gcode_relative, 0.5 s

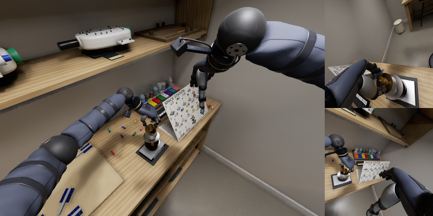R 493 -130 527, 0 0 -100, 100 0 0, 96, tips 15 -12 123, 21 106 124, 4 106 125, -13 107 122, -28 104 102. L 623 43 232, 0 1 -100, -2 100 1, 29, tips 17 -25 125, 24 -68 125, 6 -69 125, -10 -41 58, -22 -40 52. Base. Head -2 41. Camera 136 -3 775, 76 -3 -65, -3 -100 0

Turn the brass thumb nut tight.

T2 G91 G1 X-0.3 Y0.1 Z0.3 A0.2 B-0.1 C49.2 S30.8
T2 M100 (index) 0.0 -1.0 0.0
T2 M100 (ring) 0.1 0.1 3.5
T2 M100 (little) -0.3 0.7 5.1
